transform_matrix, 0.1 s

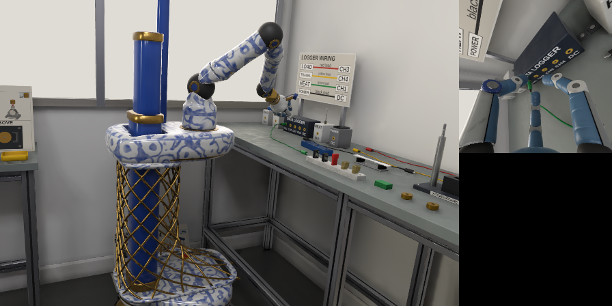R 578 108 964, 81 34 -47, -44 -18 -88, 29, tips 0 -23 147, 19 11 146, -19 11 146. Base. Camera -533 -1438 1190, 45 86 -23, 89 -44 7
matrix: 0.385 -0.439 0.812 0.578 -0.923 -0.179 0.341 0.108 -0.005 -0.880 -0.474 0.964; gripper: 0.029; thumb: 0.000 -0.023 0.147; index: 0.019 0.011 0.146; middle: -0.019 0.011 0.146
base: 0.000 0.000 0.000

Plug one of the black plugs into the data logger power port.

matrix: 0.524 -0.449 0.723 0.579 -0.851 -0.271 0.449 0.064 -0.006 -0.851 -0.525 0.957; index: 0.019 0.010 0.146
